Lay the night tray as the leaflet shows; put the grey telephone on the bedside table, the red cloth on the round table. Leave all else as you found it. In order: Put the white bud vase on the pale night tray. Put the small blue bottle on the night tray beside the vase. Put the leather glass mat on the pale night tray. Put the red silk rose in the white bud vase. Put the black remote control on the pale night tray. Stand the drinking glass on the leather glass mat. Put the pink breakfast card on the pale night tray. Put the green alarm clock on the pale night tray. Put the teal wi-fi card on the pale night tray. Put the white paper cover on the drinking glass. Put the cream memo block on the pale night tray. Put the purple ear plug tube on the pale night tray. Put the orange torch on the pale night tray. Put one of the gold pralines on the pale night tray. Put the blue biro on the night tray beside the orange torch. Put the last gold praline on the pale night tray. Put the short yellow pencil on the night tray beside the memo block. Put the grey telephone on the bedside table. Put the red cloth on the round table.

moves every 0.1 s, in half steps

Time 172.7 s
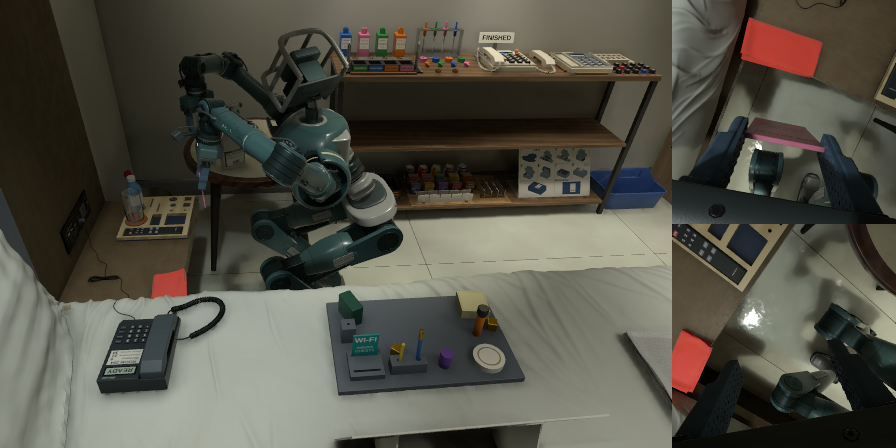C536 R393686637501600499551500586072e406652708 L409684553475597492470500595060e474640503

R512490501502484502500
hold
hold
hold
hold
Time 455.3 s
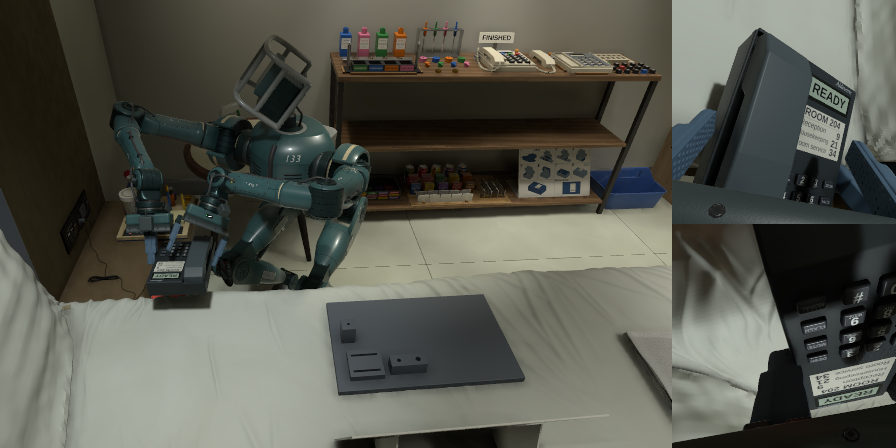C536 R386717500507583445600497508000e349657596 L412708497468571437413451489110e498663502

R549498464499486496500 L510492474498494510500 B494503477
R549498464499484496500 L510492474497494512500 B494504477
R549498462501484494500 L510492472499492512500 B494504476
R551498462501486494500 L513490470500492510500e524498495 B494504475
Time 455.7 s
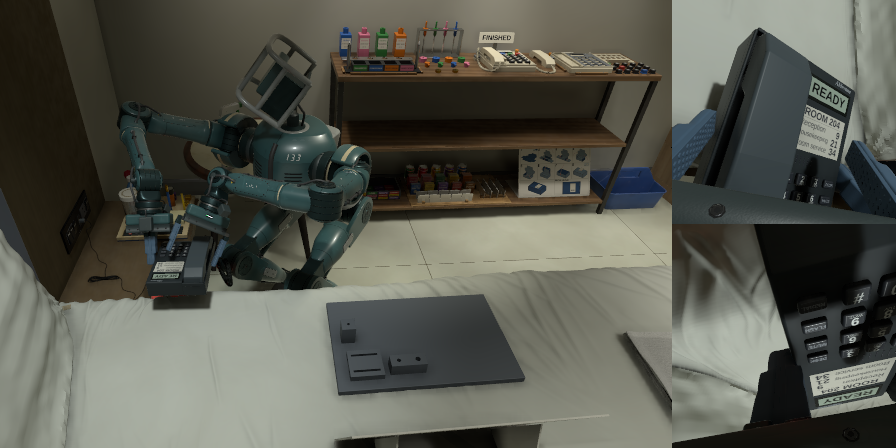C536 R386717500507583445600497509000e354658598 L412708497468570437414451489110e498664501

R551498462499486496500e522500458 L513490470498492510500 B493503475
R551498462499484496500 L513490470498492510500 B493503475
R552496460499484496500 L513490470498492510500 B493503475
R552500460499484496500 L513492470500492510500 B493504475
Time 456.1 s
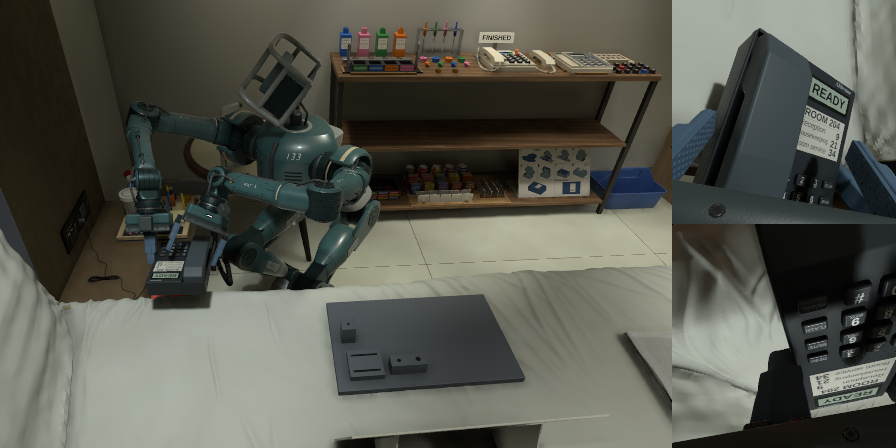C536 R386717500507583445600497508000e359659601 L412708497468570437414451489110e497663500

R552498460499484496500 L513492470500492510500 B493504475
R552498460499484496500 L513492470498494510500 B494504475
R552498460499486494500 L513492470498492510500 B494504475
R551500462501486494500e522508458 L513492470500492510500 B494503475
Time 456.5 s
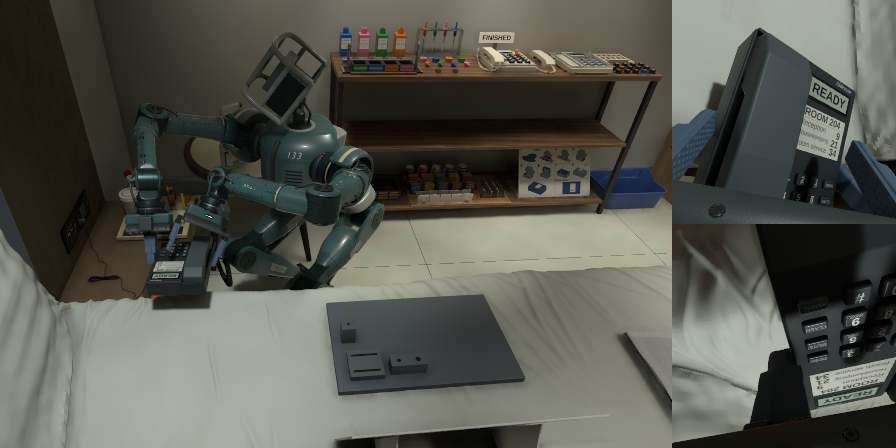C536 R386717500507583445600497508000e365662603 L412708497468570437414451489110e496664498

R551498462501484496500e524506458 L513490470500492510500 B493503475
R552498460499484496500 L512490472498492510500 B493503476
R551500462499486496500 L512492472498492510500e524498493 B494504477
R551500462499486496500 L512492472500494510500e524496495 B494504477
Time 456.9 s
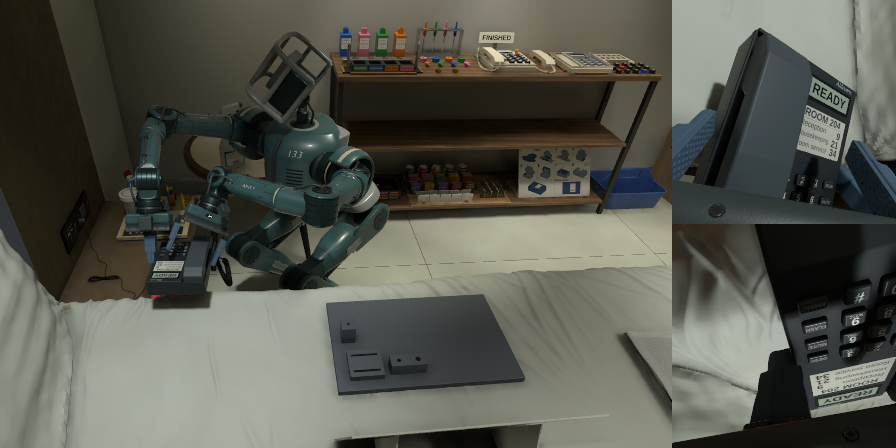C536 R386716500507583445600497508000e371663604 L412708497468570437414451489110e496664497

R549500464501486496500 L510490474500494510500 B494503477
R549498466501486494500 L509490475498494510500 B494503478
R549498466499486494500 L509490475498494510500 B495503479
R549500466499486496500 L509492475500494510500 B495503480
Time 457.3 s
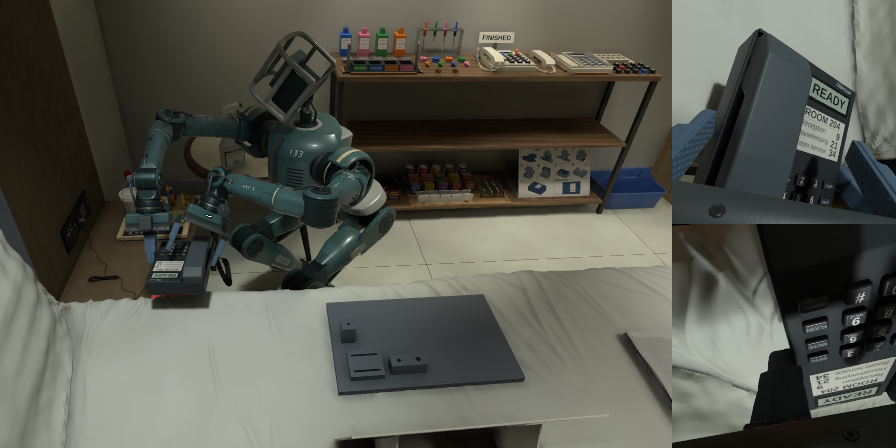C536 R386717500507583445600497508000e377666605 L412708497467570437414451490110e495665495

R546500467501488496500 L507490477500494510500 B495503481
R546500469501488494500 L507490477498494508500 B495502482
R545500471499488494500 L505490479498494508500 B495502483
R543500473499488496500 L504490480498496510500 B495502483
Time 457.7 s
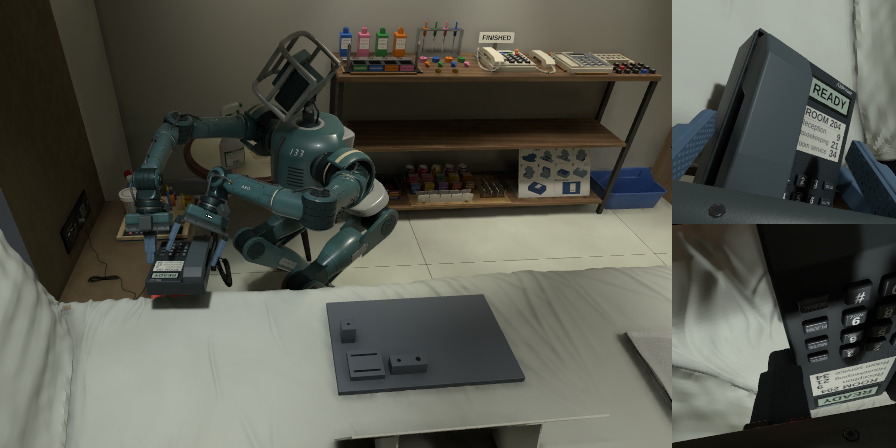C536 R386716500507583445600497508000e383669606 L412708497468571437414451489110e494665494

R542500475501488496500 L504490482500496510500 B496503484
R542500475501488496500 L502492482500496510500 B496502486
R538500476 L500492484498496510500 B497502487
R539500480499490494500e519502478 L501490486498498510500e513496497 B497502488
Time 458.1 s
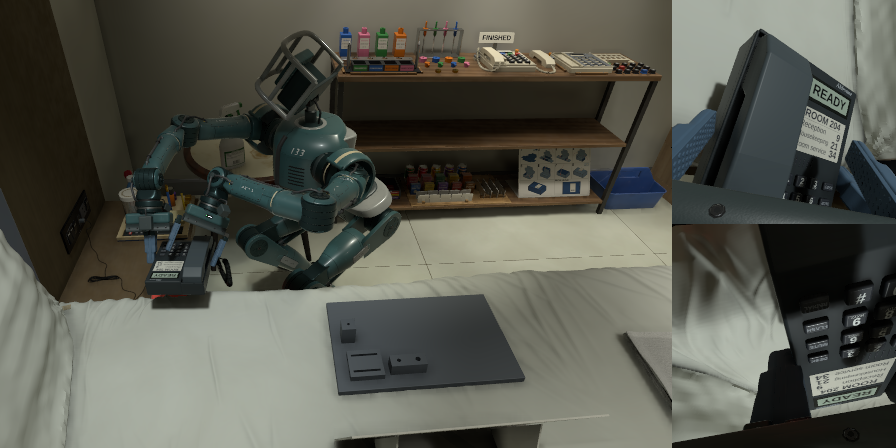C536 R386717500507583445600497508000e388670606 L412708497467571437414451489110e494666493

R537500481499490494500e516500481 L499490487500498510500 B497502489
R536498483501490496500e515508479 L496490491500498510500 B497501491
R534500485e514506483 L495492493 B498501492
R534502485 L493492492498500508500 B498501493
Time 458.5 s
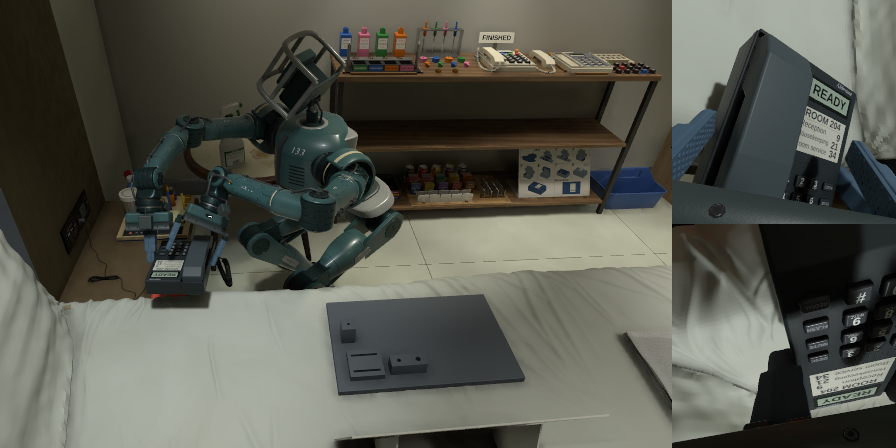C536 R386716501507583445600497508000e391671606 L412708497467570437414450490110e494665493

R532500486499492494500 L493490494 B499501495
R531500490 L491490496 B499500496
L490492498500500510500
hold
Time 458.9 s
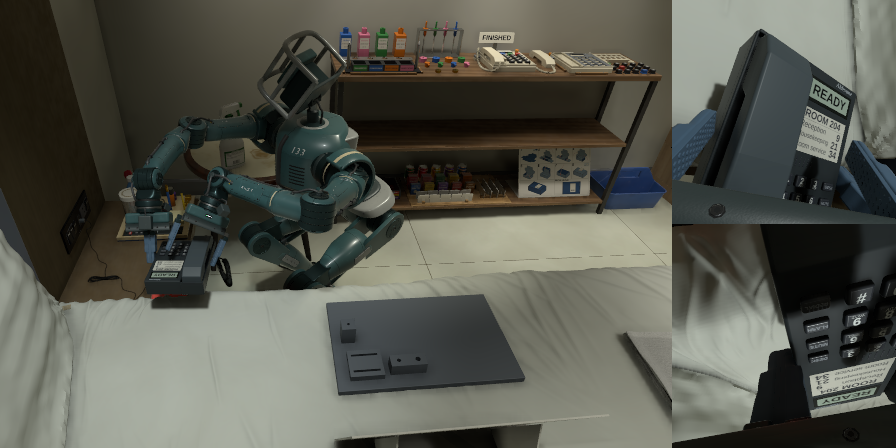C536 R385716501507583445600497508000e393671606 L411708497467570437414450490110e494666493

R526500495
hold
hold
R521502505501498496500 L482492506498506508500
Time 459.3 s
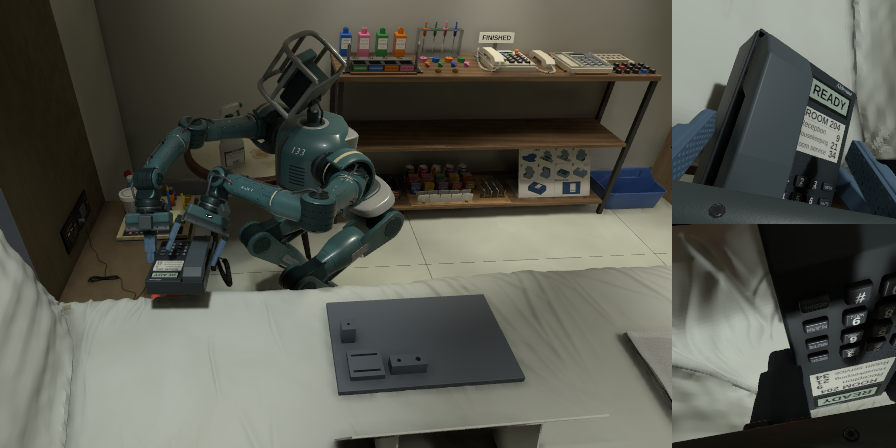C536 R386716500507583445600497508000e393671605 L412708497467570437414450489110e494666493

R515502516501502496500 L475494513498510508500
R506504528499508496500 L466496525500516510500
R499506541499512494500 L460498534500520510500
R494508554499518494500 L452498543500526508500
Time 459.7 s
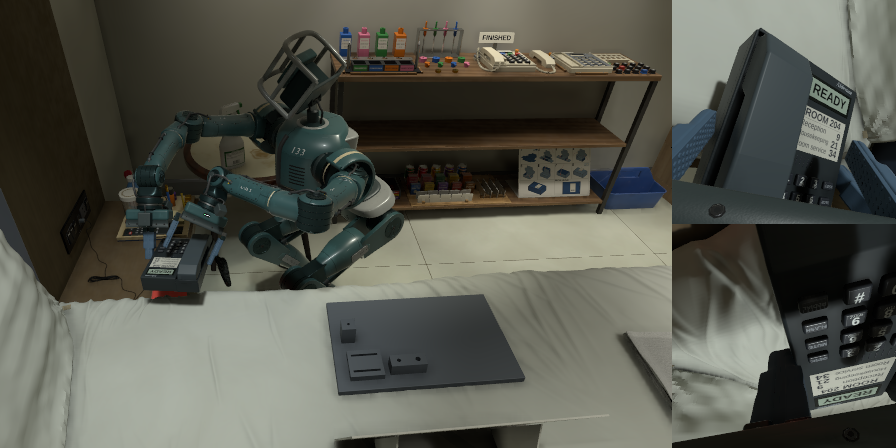C536 R382717507502583444600497500000e388669612 L408709501462570440413450497110e491666493

R490510563501522496500e472468561 L444500549500530508500
R488510565501524496500e476466560 L443500555500532510500e477502509
R490508563499524494500e481470557 L443500555502532511500e477500509
R490510563499524494500e486472556 L442500557502532509500
